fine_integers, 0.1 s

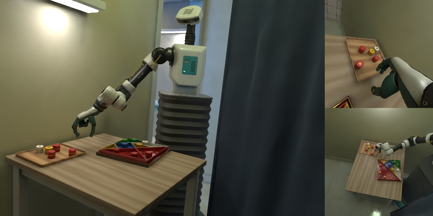R 345 -537 891, 0 0 -100, 7 -100 0, 47, tips 15 16 124, 24 78 125, 6 77 125, -10 40 66, -21 39 60. Base. Camera 1508 -287 1206, -99 10 -14, 9 99 9
34550,-53706,89106,31361,1033,-1,4666,1467,1593,12441,2417,7783,12505,603,7735,12508,-959,4020,6563,-2121,3872,5962,0,0,0

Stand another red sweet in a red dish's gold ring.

35091,-56321,89044,31352,1175,13,4675,1474,1601,12442,2414,7788,12503,599,7728,12513,-961,4019,6565,-2055,3883,5917,-3,1,0
